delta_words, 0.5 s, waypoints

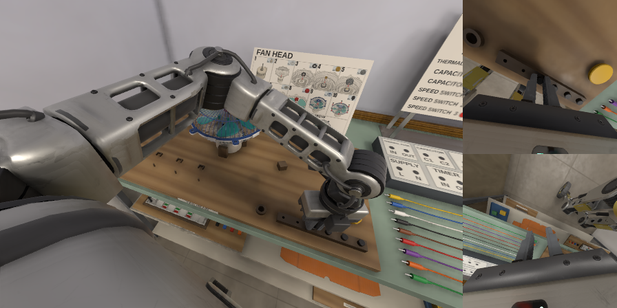R 399 217 -131, 1 100 0, -95 1 -30, 25. L 204 430 165, 0 100 0, 100 0 -3, 13. Base. Head 32 47. Camera 479, 0 73 68, 100 0 0

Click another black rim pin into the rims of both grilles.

R right 0 L up 14 tipaway 0 close 13 B500500500
